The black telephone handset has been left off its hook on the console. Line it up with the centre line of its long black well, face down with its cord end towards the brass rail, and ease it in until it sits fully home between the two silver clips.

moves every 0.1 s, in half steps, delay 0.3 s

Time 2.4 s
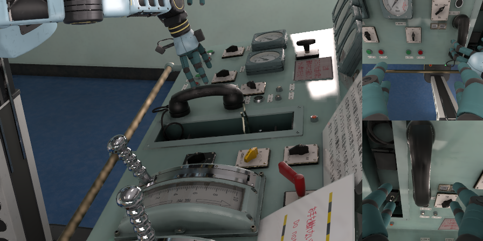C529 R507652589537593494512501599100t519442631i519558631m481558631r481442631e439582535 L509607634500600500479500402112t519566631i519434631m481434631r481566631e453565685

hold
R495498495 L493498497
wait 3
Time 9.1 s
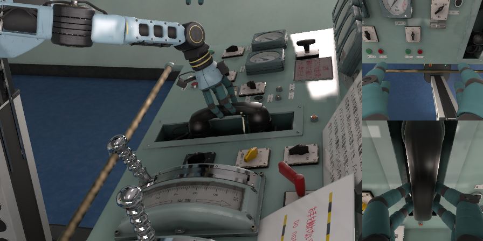C529 R523662553543590492520499598031t519478630i519525631m481523630r481478631e437590520 L508606633500600500479500402112t519566631i519434631m481434631r481566631e453565685

R501526496
R500516498
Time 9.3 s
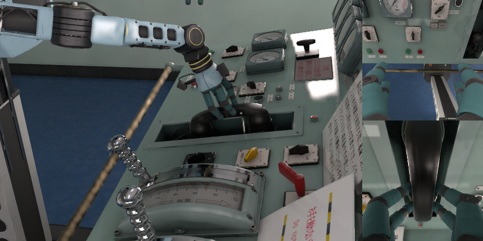C529 R524665553544590492520499598031t519478630i519525631m481523630r481478631e437593521 L508606634500600500479500402112t519566631i519434631m481434631r481566631e453565684

R496510499t500528488i500457474m500463480
R498512498
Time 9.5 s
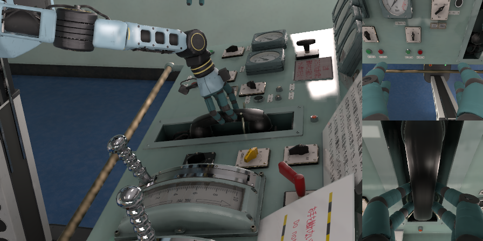C529 R525669553542590492520499598031t519478630i519525631m481522630r481479631e437594522 L509607633500600500479500402112t519566631i519434631m481434631r481566631e453565685

hold
hold
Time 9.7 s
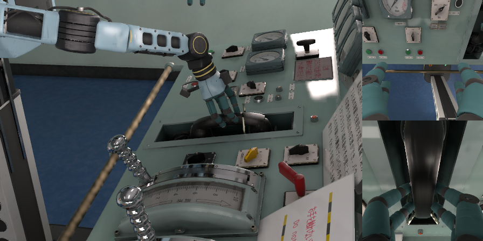C529 R525670553543590492520499598031t519478630i519525631m481522630r481479630e437595523 L509607633500600500479500402112t519566631i519434631m481434631r481566631e453565685

R497498496
R495490497
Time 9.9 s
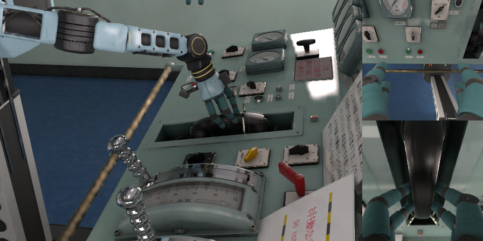C529 R524670553543590492520499598031t519478630i519525631m481522630r481479630e437595523 L508606634500600500479500402112t519566631i519434631m481434631r481566631e453565685

hold
R495490497
